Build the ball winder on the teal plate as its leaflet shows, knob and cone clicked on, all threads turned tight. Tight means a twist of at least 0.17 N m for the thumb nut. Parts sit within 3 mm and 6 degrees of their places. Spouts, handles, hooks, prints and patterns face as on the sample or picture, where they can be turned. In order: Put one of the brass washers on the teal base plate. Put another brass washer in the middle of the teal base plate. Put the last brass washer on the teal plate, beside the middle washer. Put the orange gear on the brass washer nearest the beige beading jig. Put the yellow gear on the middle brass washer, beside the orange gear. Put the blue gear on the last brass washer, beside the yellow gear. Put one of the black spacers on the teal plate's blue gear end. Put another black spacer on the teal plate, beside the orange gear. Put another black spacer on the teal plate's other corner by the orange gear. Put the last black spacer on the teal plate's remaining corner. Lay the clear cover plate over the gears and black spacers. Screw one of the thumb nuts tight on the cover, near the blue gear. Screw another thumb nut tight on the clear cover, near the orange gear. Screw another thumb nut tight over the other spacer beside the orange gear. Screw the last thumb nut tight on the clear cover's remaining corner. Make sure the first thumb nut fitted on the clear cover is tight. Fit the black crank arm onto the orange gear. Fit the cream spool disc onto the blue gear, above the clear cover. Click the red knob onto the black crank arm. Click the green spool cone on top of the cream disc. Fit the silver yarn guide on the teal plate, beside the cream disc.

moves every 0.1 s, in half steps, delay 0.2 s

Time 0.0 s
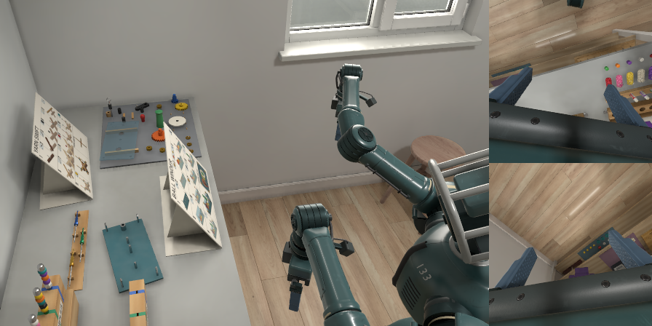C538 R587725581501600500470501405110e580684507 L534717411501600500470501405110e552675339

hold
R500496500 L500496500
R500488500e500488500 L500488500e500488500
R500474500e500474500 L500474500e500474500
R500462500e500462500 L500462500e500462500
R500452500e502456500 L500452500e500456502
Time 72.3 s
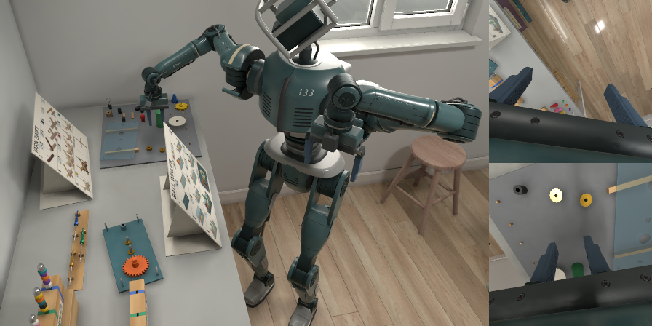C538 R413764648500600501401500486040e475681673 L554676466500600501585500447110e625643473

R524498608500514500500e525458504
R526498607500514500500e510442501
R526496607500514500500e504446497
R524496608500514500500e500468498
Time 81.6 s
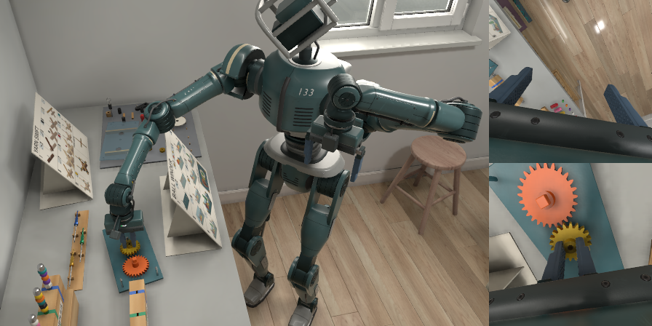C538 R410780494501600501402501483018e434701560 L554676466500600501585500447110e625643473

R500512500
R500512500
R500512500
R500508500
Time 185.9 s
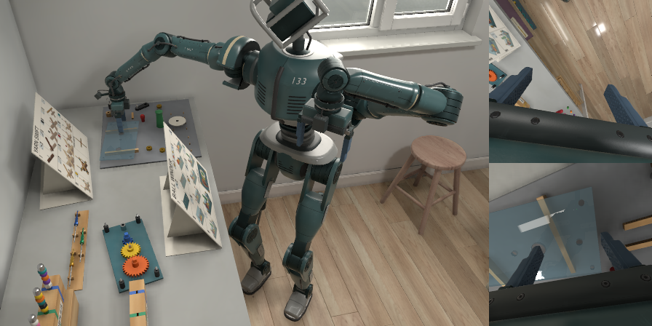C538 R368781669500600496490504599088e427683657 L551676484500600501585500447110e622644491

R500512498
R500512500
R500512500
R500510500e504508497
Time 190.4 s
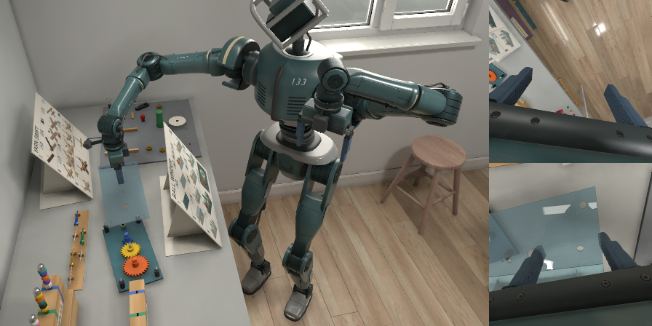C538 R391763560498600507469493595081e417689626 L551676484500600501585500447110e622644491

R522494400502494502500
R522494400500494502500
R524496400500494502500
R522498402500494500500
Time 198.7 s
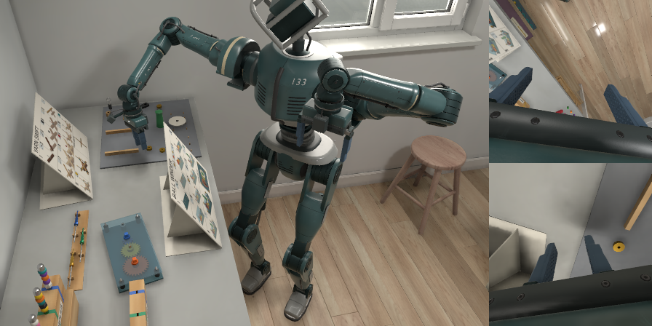C538 R402764609512598486440519578043e433672666 L551676484500600501585500448110e622644491

R500498613507490503500
R502498613505490503500
R502498615505492505500
R500498613505492505500
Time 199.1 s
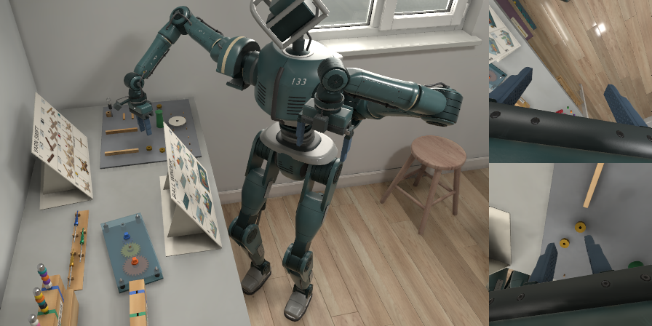C538 R402763633510599490435514574043e442664674 L551676484500600501585500447110e622644491

R500498613505492503500
R500498611505492503500e538494523
R500498613505490505500e538498523
R502498613505490505500e535502521
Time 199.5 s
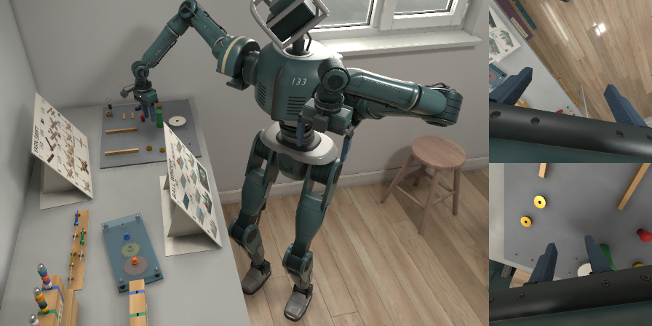C538 R403763657508600494430510571043e451659679 L551676484500600501585500447110e622644491

R502498613507492505500e531502518
R502502611505492505500e527514518
R500512609505490505500e518522516
R499528605505492505500e510534513
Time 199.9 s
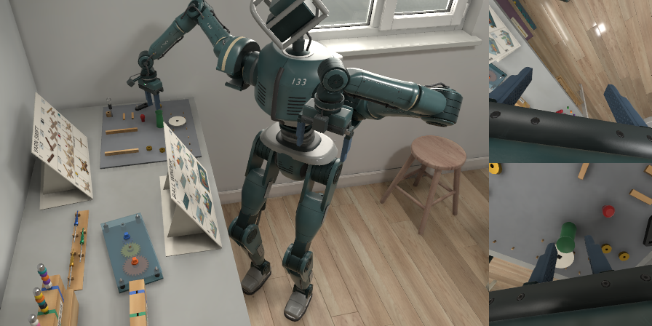C538 R404762681504600498426505567043e458659683 L551675484500600501585500447110e622644491

R500550585505492503500e497548508
R499566561505492503500
R499564533505494503500
R500550512503496504500
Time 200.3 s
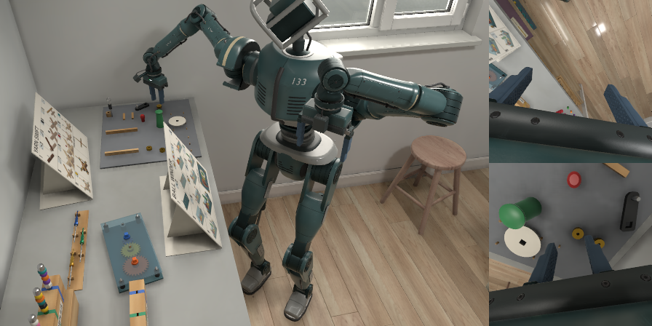C538 R405770701502600500422501562043e460667686 L551676484500600501585500447110e622644491

R500526502
hold
R500500500
hold
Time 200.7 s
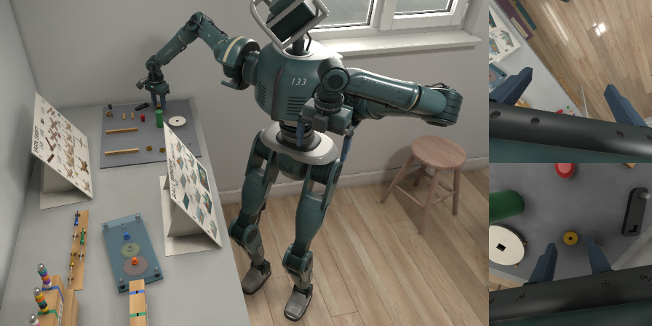C538 R405778704500600502420499560043e458674686 L551676484500600501585500447110e622644491

R500502500500498500500
R500508498500490500500
R500514498500482500500
R498518498500478500500
R498518500500478500500
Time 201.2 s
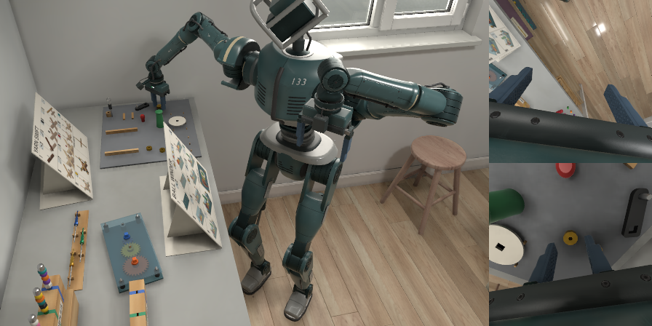C538 R405779704500600502418499558043e458674686 L551676484500600501585500447110e622644491

R500520500500484500500
R500522500
R500520500
R500514500
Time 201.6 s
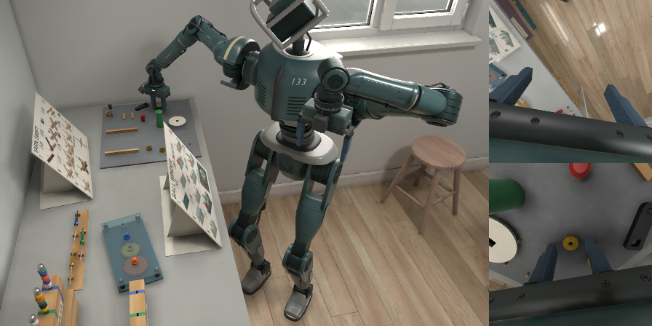C538 R405783704500600502411499545043e457678685 L551676484500600501585500447110e622644491

R500506500
R500502500
hold
R500500500500500500460
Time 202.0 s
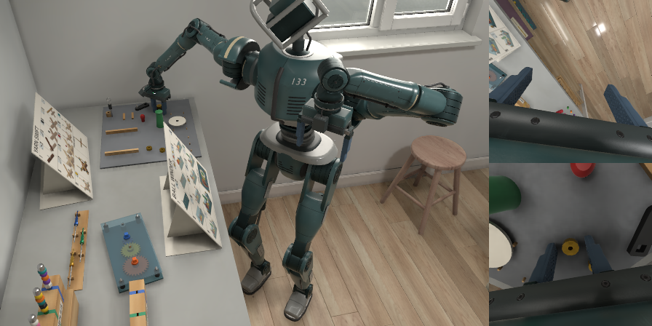C538 R405786704500600502411499545043e456680685 L551676484500600501585500447110e622644491

R500500500500500500460
R500500500500500500460
hold
hold
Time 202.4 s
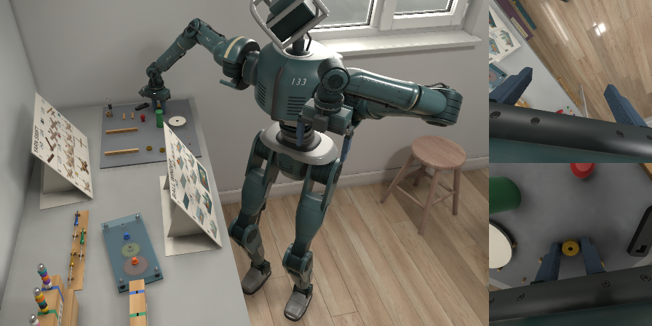C538 R405786704500600502411499545027e456680685 L551676484500600501585500447110e622644491

hold
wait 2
R500472498500494500500
R499440492500486500500
R499416478500476498500e528442510
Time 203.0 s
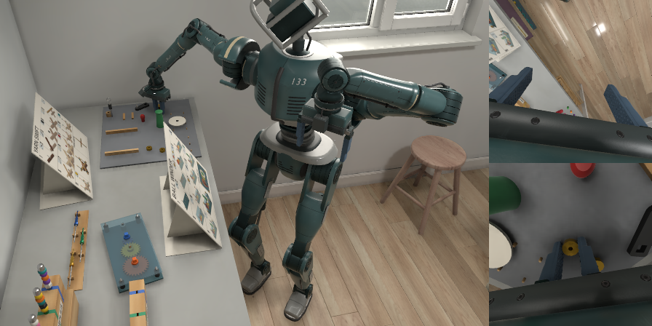C538 R405786703500600502410499545023e456680685 L551676484500600501585500447110e622644491

R496412458500472500500
R493422436500470500500
R490438415500468500500
R488462401500468498500
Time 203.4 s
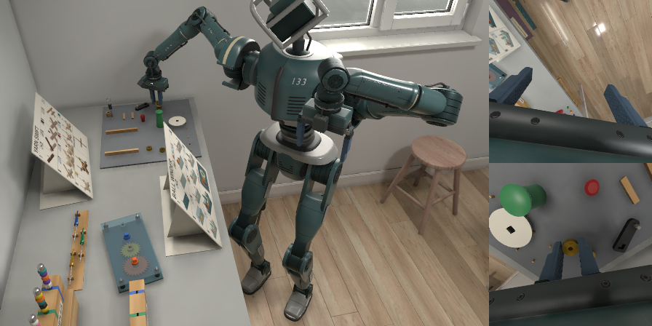C538 R404769697500600502404499529023e461669687 L551676484500600501585500447110e622644491

R489480395500468498500
R488494391498468500500e474496486
R488502389498468500500e469504484
R488504391500468500500e463510481
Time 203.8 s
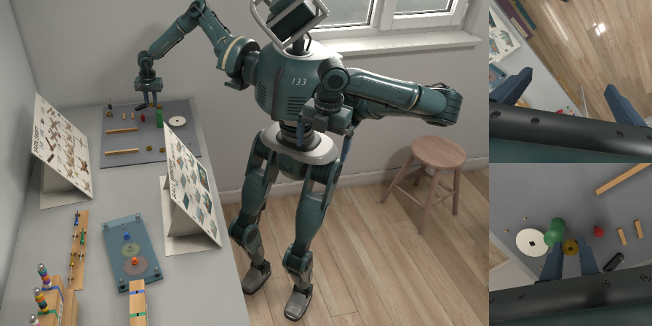C538 R401761677500600502400500506023e459661684 L551676484500600501585500447110e622644491

R488506391500468500500
R488506391498470500500
R488506391498470500500
R488504391500468500500
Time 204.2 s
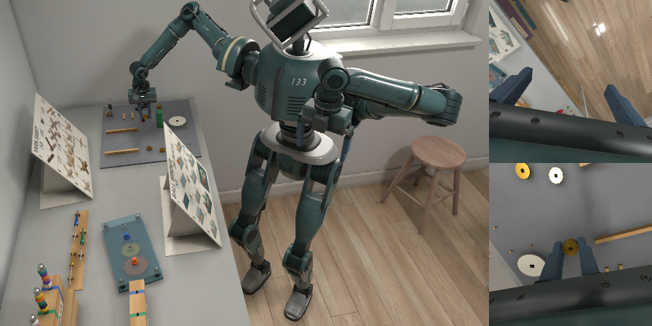C538 R398763653500600502402500483023e452662680 L551676484500600501585500447110e622644491

R488504391500468500500
R488506391500468500500
R490506390498468500500
R492506390498470500500
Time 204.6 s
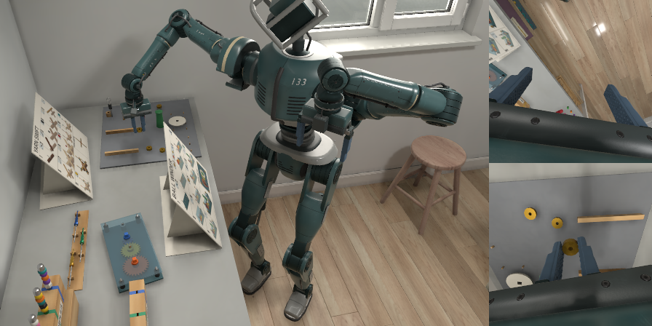C538 R395764631500600502408501461023e441667673 L551676484500600501585500447110e622644491

R496504389500470500500
R500504389500468500500
R504504390500468500500
R509506392500468500500
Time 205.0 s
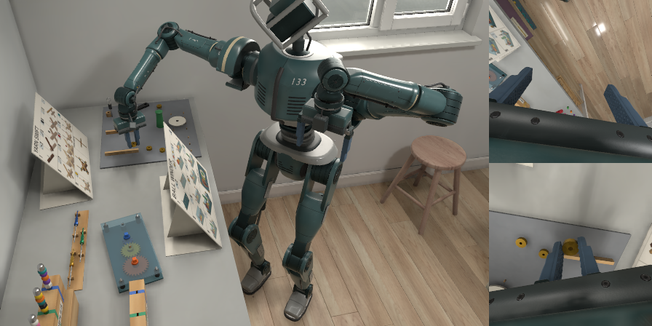C538 R394766607500600502419501441023e431676663 L551676484500600501585500447110e622644491

R513506391500468502500
R516506391498468502500e469534426
R521504392498470500500e472528419
R525504393500470500500
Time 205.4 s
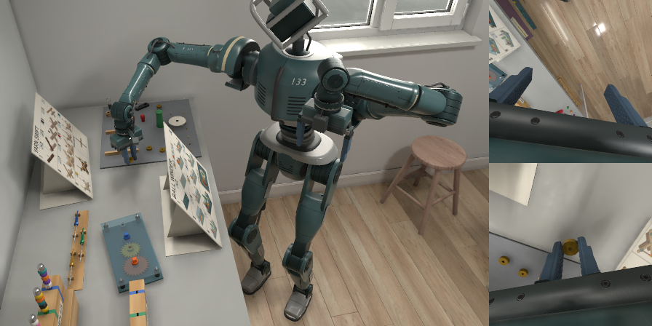C538 R395767584500600502435501424023e423685649 L551676484500600501585500447110e622644491

R527506395500468500500
R529506395500468500500
R531504394500468500500
R531506394500470500500
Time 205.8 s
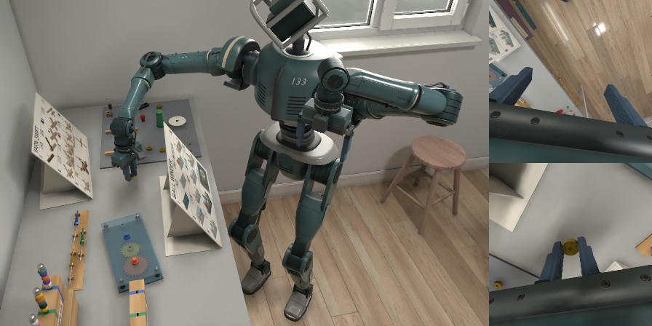C538 R400769562500600501454501411023e418691632 L551676484500600501585500447110e622644491

R530508397498470500500
R528514403498470500500
R526516411498472500500
R519520435500480500500
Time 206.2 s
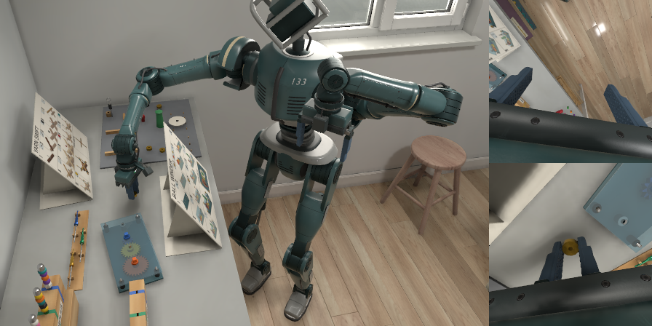C538 R407770540501600501475502403023e418696612 L551676484500600501585500447110e622644491

R512522458500488500500
R505516481500494500500
hold
hold
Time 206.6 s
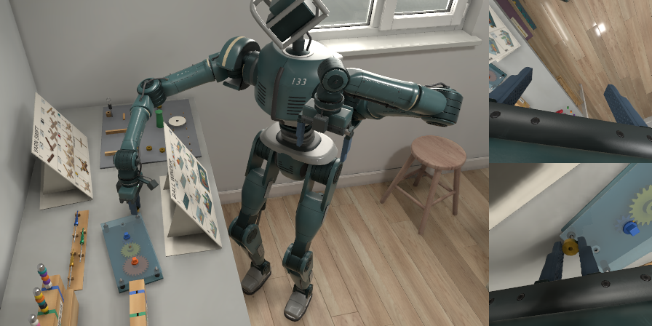C538 R410775527501600502488502401023e421700598 L551676484500600501585500447110e622644491

hold
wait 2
R500504502
R502508502
R502512502
